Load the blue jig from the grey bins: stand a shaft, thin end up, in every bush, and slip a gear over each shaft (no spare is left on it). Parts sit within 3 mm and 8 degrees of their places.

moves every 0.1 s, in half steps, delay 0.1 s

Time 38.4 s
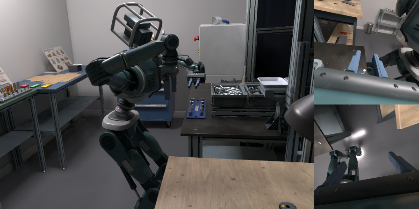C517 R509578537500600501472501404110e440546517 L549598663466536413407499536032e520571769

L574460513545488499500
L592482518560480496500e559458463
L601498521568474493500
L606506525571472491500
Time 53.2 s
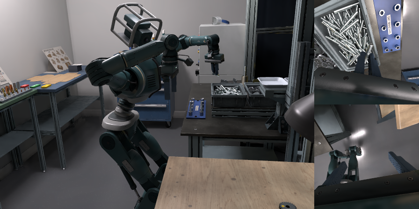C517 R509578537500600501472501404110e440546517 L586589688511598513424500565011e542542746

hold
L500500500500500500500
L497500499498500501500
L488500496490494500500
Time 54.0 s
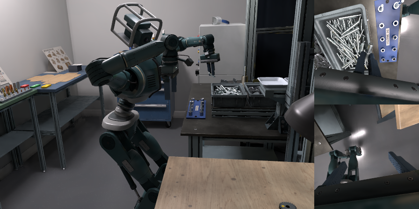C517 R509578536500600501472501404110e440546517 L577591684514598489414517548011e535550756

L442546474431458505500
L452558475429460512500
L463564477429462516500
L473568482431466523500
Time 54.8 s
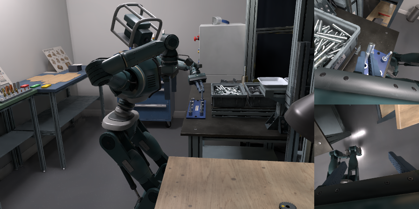C517 R509578537500600501472501404110e440546517 L563615676516557420401507485011e503579774

L501560502482492510500e507486500
L500542500e514486500
L498524501
L498512501
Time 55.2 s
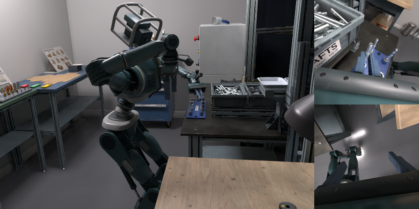C517 R509578537500600501472501404110e440546517 L563627676517548414402498480011e503577774

hold
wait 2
L500502500
L500506500502500499500
L500508500
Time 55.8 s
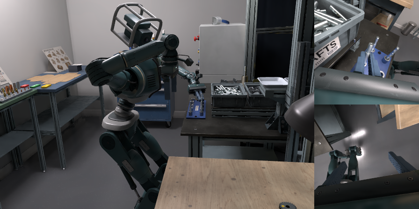C517 R509578537500600501472501404110e440546517 L563628676517549414402499480011e504577774

L499508498
L500508500
L500506500
L500506500
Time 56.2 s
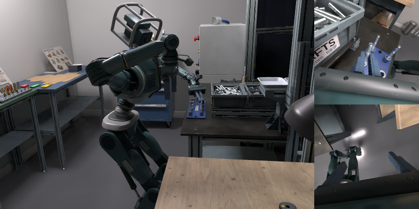C517 R509578536500600501472501404110e440546517 L563629676517549415402499480011e505576774

L500508500
L499510498
L499512498
L499510498
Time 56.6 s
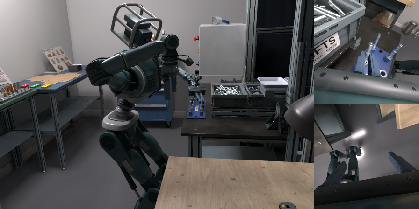C517 R509578537500600501472501404110e440546517 L564631676518549415402499479011e505576774

L499508498
L499508498
L499508498
L499508498
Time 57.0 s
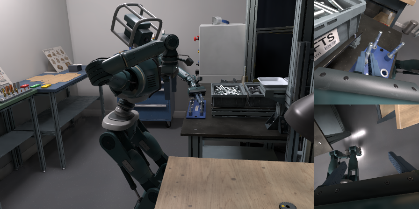C517 R509578537500600501472501404110e440546517 L564633676518549415402500480011e506576773

L499508498
L499510498
L499510498
L499506498
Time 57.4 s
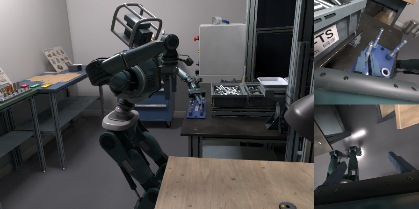C517 R509578537500600501472501404110e440546517 L564635676518549415402500479011e507576773

L499502498
L499502498
hold
hold
L500500500500500500500
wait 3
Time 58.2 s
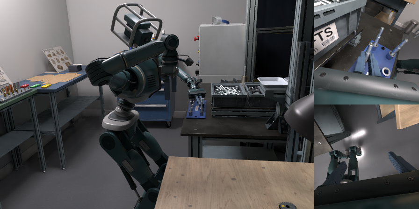C517 R509578537500600501472501404110e440546517 L563635676518549415402500479011e508576773

L500500500500500500522
hold
hold
hold
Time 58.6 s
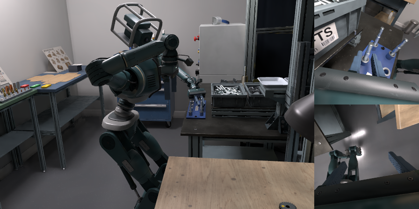C517 R509578536500600501472501404110e440546517 L563635676518549415402500479029e508576773

hold
hold
L500494500
L500482500
L499462498
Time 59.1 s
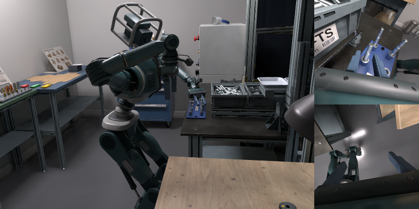C517 R509578537500600501472501404110e440546517 L563634676518549415402500479033e507576773

L502434499
L504412499
L506402501
L511402502
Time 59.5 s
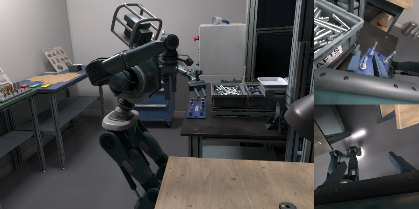C517 R509578537500600501472501404110e440546517 L564619676518549415402500479033e502576774

L519404507502502499500
L529412511508506494500
L542430520520512484500
L556452525534520472500
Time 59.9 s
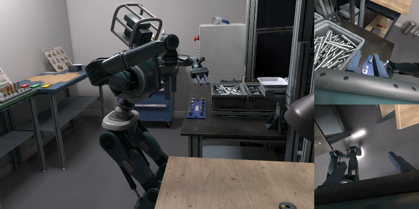C517 R509578537500600501472501404110e440546517 L569600678517553417402504482033e502575774

L567474532549530462500
L575492536559540458500
L578502541562546460500
L580508543563550465500
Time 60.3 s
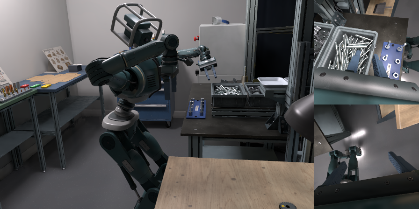C517 R509578537500600501472501404110e440546517 L584595685517576437406532514033e517570770

L580510543563554472500e579458452
L581510544564558476500
L579508546563560482500
L576510545563562489500
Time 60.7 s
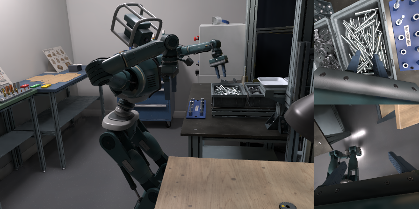C517 R509578536500600501472501404110e440546517 L601596695515594470429531563033e534562760

L575510543560562496500
L567510539553554500500e551464432
L549508530540540502500
L531502520526526502500
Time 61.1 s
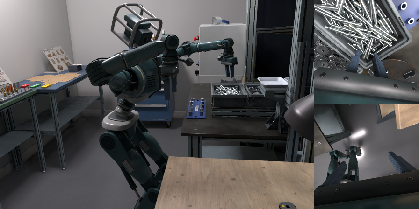C517 R509578536500600501472501404110e440546517 L616598704511599506466498594033e549553743

L514504510
L505504504504504499500
hold
hold
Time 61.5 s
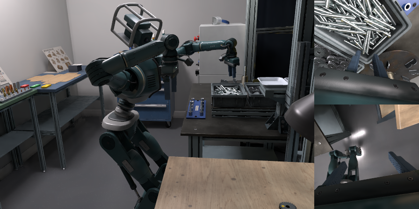C517 R509578537500600501472501404110e440546517 L618598705511599511471493595033e550553741

L495500496496484498500
L490500492493466497500
L485500486488440496500
L483500482485418496500
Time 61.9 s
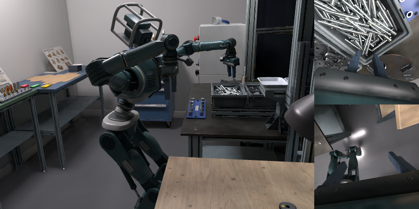C517 R509578537500600501472501404110e440546517 L617598704511599509455496589033e550553742

L479500480485406496500
L475500478483400497500
L475500478484398498500e494494506
L478500478484398498500e494494506
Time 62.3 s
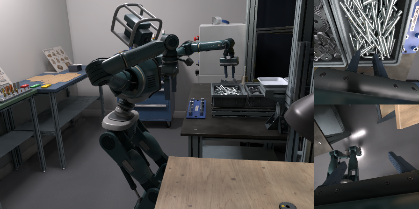C517 R509578537500600501472501404110e440546517 L612598699508600504405507530033e549553744

L477500477486398500500e494498506
L477500477484398501500e494498506
L477500477485398503500e497494502
L478500478486398505500
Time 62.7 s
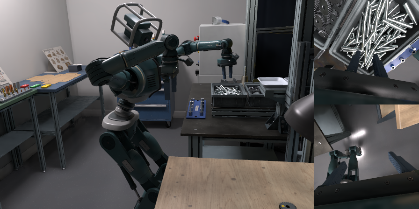C517 R509578537500600501472501404110e440546517 L607598694507600499410505456033e547552745

L478500478487398506500
L477498477487398506500
L475498478488396508500
L475500478490398509500e495492503
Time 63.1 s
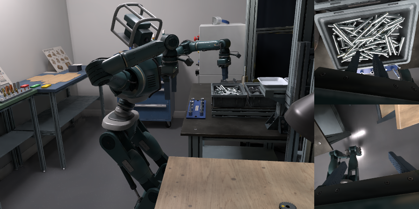C517 R509578537500600501472501404110e440546517 L602598690505600495456497410033e547552745

L477500477491398511500e496488501
L478500478491398511500
L478500478491398511500
L477500480490398514500
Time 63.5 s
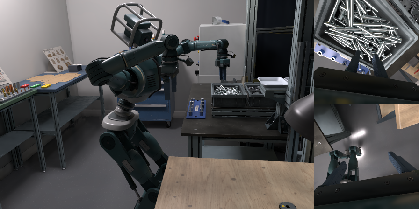C517 R509578536500600501472501404110e440546517 L597598685503600490530490405033e546551746

L477500477491400516500
L479500480493408514500e496490501
L484500484495430513500e496490501
L491498490496452508500e497494499
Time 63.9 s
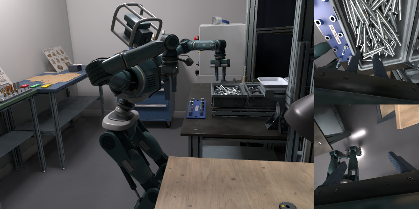C517 R509578536500600501472501404110e440546517 L593598680501599485587492451033e545549747

L494500494498476504500
hold
hold
hold
L505510504493500507487
